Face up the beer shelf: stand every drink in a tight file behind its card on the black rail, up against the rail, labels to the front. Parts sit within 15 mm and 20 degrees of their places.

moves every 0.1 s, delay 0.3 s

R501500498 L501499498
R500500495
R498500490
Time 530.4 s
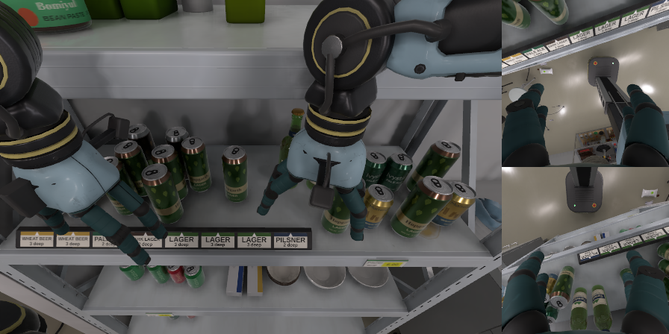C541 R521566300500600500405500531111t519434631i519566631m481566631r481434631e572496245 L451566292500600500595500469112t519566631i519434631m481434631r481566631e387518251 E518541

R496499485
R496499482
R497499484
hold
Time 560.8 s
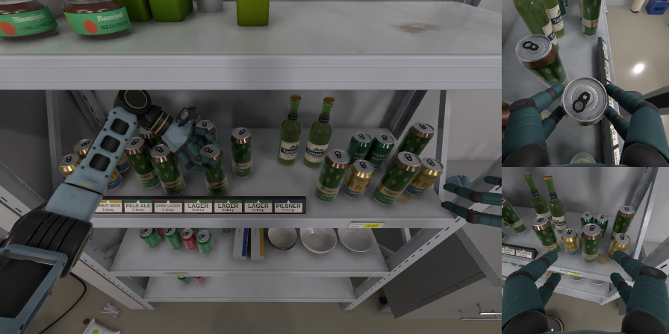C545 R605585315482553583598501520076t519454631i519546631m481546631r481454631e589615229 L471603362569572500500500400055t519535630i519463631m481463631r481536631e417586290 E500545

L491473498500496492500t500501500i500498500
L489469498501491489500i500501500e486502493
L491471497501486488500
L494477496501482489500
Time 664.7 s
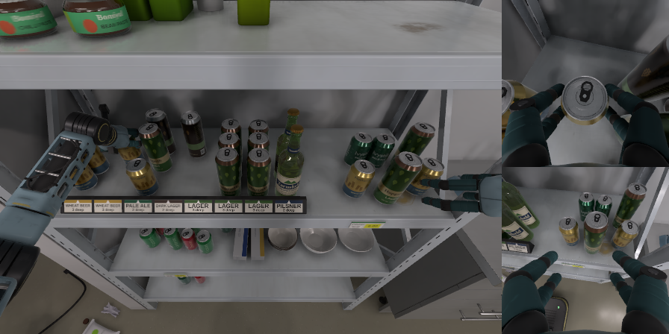C545 R600588320491571570599500514075t519454631i519546631m481546631r481455631e601608232 L395616392482572567597500526053t519533630i519465631m481465631r481534631e400587279 E500545

L500501499500500500500
hold
hold
Lt499492499i500513498m500513498r500487498
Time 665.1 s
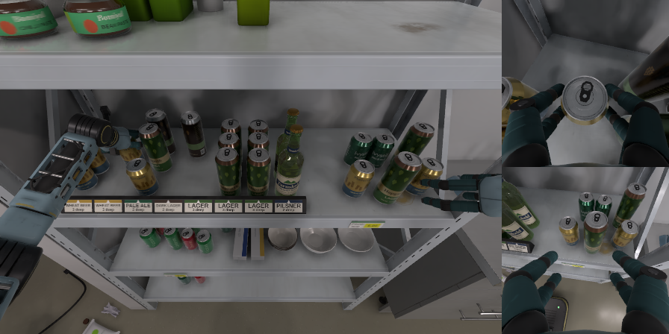C545 R600588320491571570599500514075t519454631i519546631m481546631r481455631e601608233 L395617392481572567596500527053t519534630i519465631m481465631r481534631e401588280 E500545

Lt500501500i500501500m500501500r500499500
L499500499t500502500i500498500m500498500r500502500
Lt500504500i500496500m500496500r500504500
L499499499t500507500i500493500m500493500r500507500
L500497499t500508500i500492500m500493500r500508500
L500489497501500500500t499505500i500496500m500496500r500505500
L500480495502500501500i500499500r500502500
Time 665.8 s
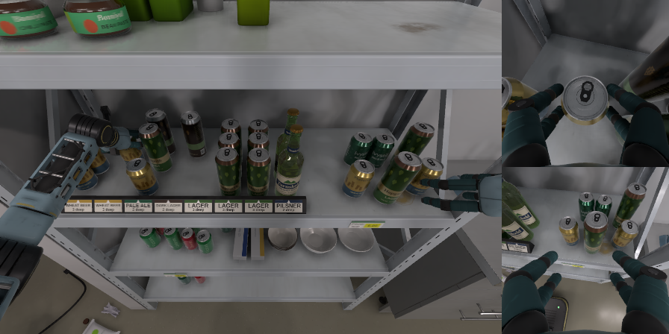C545 R600588320491571570599500514075t519454631i519546631m481546631r481455631e601608233 L395617393481572567596500527060t519537631i519462631m481462631r481538631e401588280 E500545

L501470493504500501500
L501462491505500501500e489493494
L500455486507501502500e483492489
L497451481510502502500
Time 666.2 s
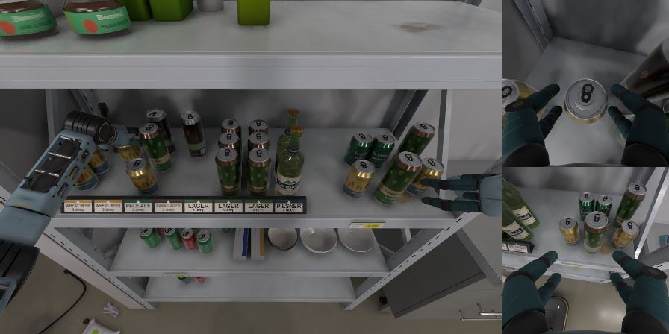C545 R600588320491571570599500514075t519454631i519546631m481546631r481455631e601608232 L395614392481572567596500527071t519543631i519456631m481457631r481543631e400587279 E500545

L488454471511506503500
L476461464511510502500
L461473460508514502500
L449484460505517501500
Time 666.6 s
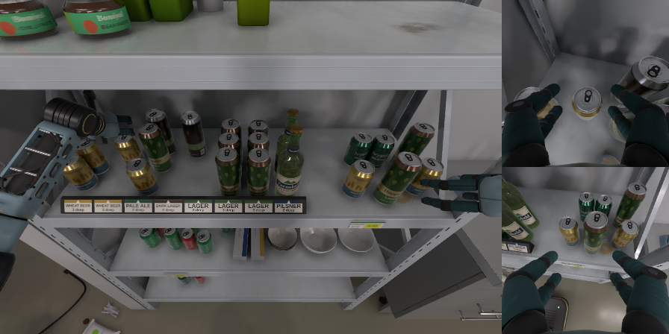C545 R600588320491571570599500514075t519454631i519546631m481546631r481455631e601608232 L395600388480566573596500527070t518543631i519457631m481457631r481543631e395585275 E500545

L442491466502518500500
L440495474501518500500
L449496483501515500500
L462496489501512500500e494488493
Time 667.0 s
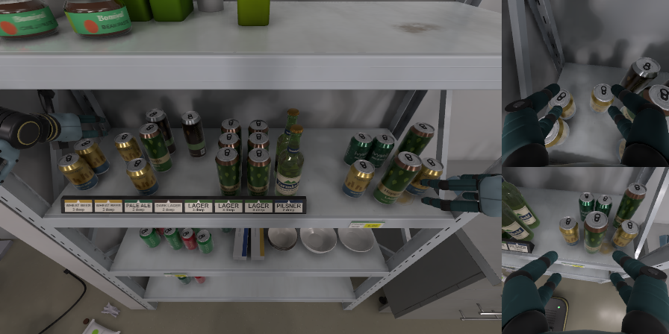C545 R600588320490571570599500514075t519454631i519546631m481546631r481455631e601608233 L382590375491557582599500510070t518543631i519457631m481457631r481543631e382581259 E500545

L479497494501507500500
hold
L498499497500501500500
hold
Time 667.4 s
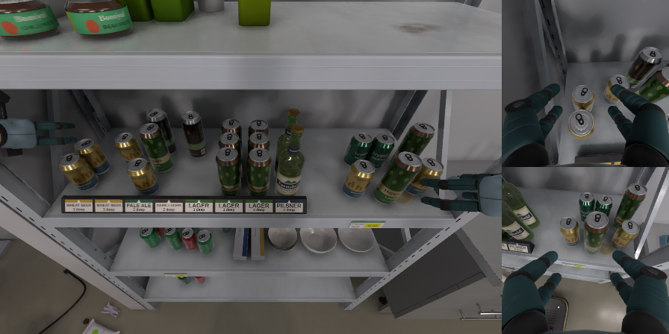C545 R600588321491571570599500514075t519454631i519546631m481546631r481455631e602608233 L367589370506557582600500493070t518543631i519457631m481457631r481543631e377575251 E500545

hold
hold
L500507506497500500500t500501501i500499500m500499500r500501500
L501515513495500501500
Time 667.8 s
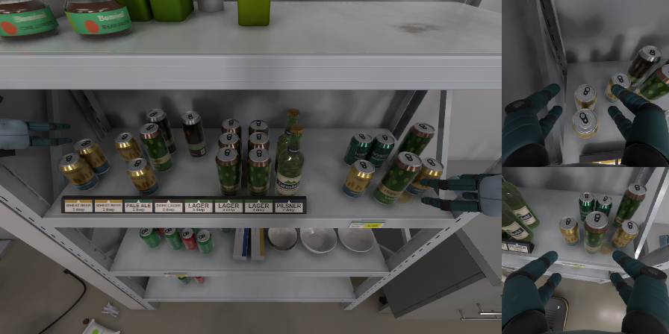C545 R600588320491571570599500514075t519454631i519546631m481546631r481455631e601608233 L365588369507557582600500491070t518543631i519457631m481457631r481543631e376574250 E500545

L502523520493500501500t500501500
L504528523492500501500i500499500m500499500r500501500
L504532524492500501500
L504536522492500501500
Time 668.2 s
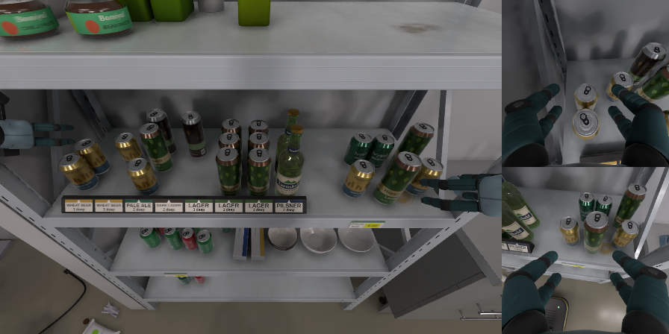C545 R600588321491571570599500514075t519454631i519546631m481546631r481455631e602608233 L365591371508559581600500491072t518544631i519456631m481457631r481543631e377575254 E500545

L504539519493500502500
L504541515494500501500
L503538511496499501500
L501531507497499501500
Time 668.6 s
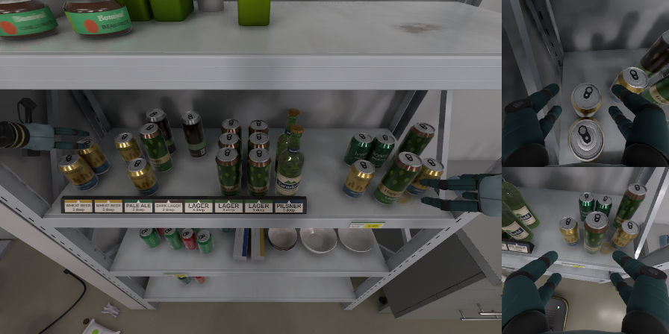C545 R600588320491571570599500514075t519454631i519546631m481546631r481455631e601608233 L366601379508566575600499490072t518544631i519456631m481456631r481544631e384578265 E500545

L501519503
hold
hold
L500500498
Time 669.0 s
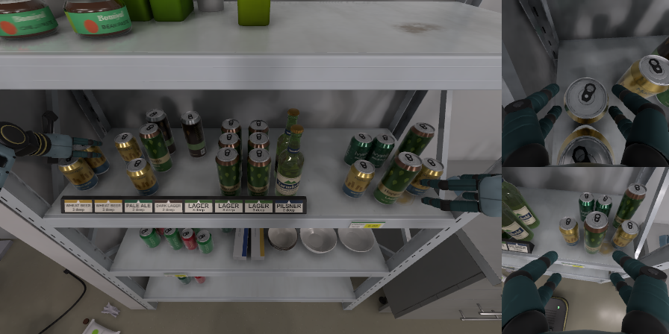C545 R600588320491571570599500514075t519454631i519546631m481546631r481455631e601608233 L367616384507571570600500490073t518545631i519456631m481456631r481544631e390580273 E500545

hold
hold
Lt500487500i500512500m500511500r500489500
hold
Li500511500m500511500r500489500
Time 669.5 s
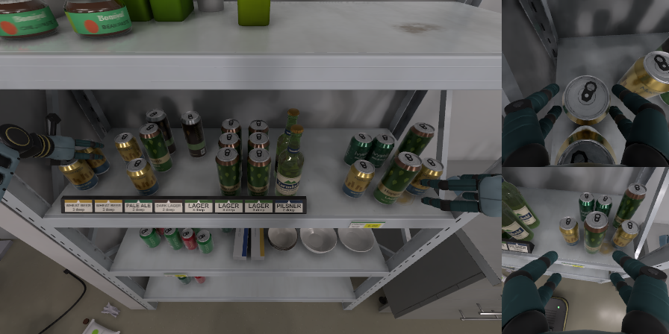C545 R600588320491571570599500514075t519454631i519546631m481546631r481455631e601608233 L367617384506571570600500491073t518545631i519456631m481456631r481544631e390580274 E500545

Lt500499500i500503500m500503500r500497500
Lt500493499i500513498m500513498r500488498
Lt500486497i500523495m500523495r500478495
L500498498t500485497i500523495m500523495r500477495
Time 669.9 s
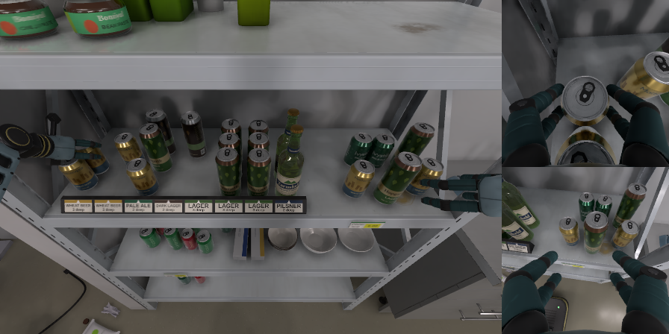C545 R600588320491571570599500514075t519454631i519546631m481546631r481455631e601608233 L367617384506571570600500491057t518536631i519463631m481462631r481537631e390580274 E500545

L500496498499500500500
L500494498
L501491499499500500500
L501491499
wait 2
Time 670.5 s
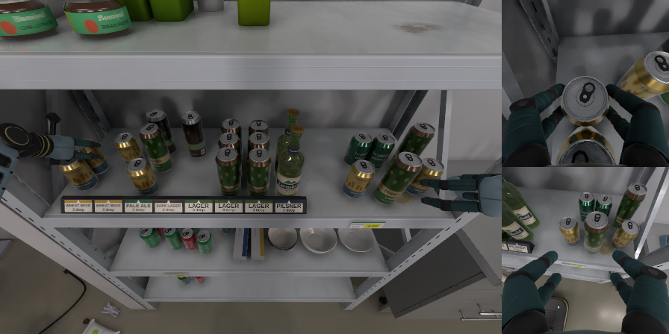C545 R600588320491571570599500514075t519454631i519546631m481546631r481455631e601608233 L366617384506571570600500491054t519535630i519465631m481464631r481536631e390580274 E500545

L502496497
hold
L501497498
hold
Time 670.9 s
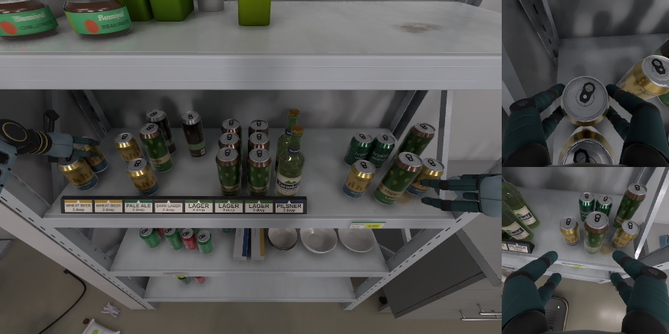C545 R600588320491571570599500514075t519454631i519546631m481546631r481455631e601608232 L366615384506572569600500491054t519535630i519465631m481464631r481536631e390579274 E500545

L502492500500498500500
L505488503500495500500
L509486508500490500500
L513489512500486500500
